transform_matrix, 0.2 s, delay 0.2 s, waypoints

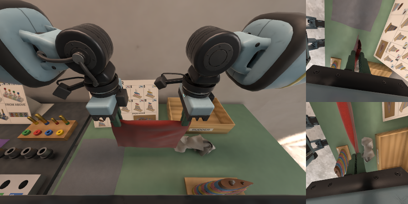R 356 -101 320, -1 0 -100, 100 1 -1, 2. L 355 111 324, 0 0 -100, 100 1 0, 12. Base. Head 0 43. Camera 159 0 587, 73 0 -68, 0 -100 0
right matrix: -0.014 1.000 -0.006 0.356 1.000 0.014 -0.001 -0.101 -0.001 -0.006 -1.000 0.320; gripper: 0.002
left matrix: -0.012 1.000 0.004 0.355 1.000 0.012 -0.003 0.111 -0.003 0.004 -1.000 0.324; gripper: 0.012
base: 0.000 0.000 0.000
head: -0.001 0.752

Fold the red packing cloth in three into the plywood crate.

right matrix: -0.011 1.000 -0.007 0.355 1.000 0.011 0.002 -0.101 0.002 -0.007 -1.000 0.319; gripper: 0.004
left matrix: -0.014 1.000 0.005 0.355 1.000 0.014 0.001 0.111 0.001 0.005 -1.000 0.325; gripper: 0.009
base: 0.001 -0.005 0.000
head: -0.001 0.749
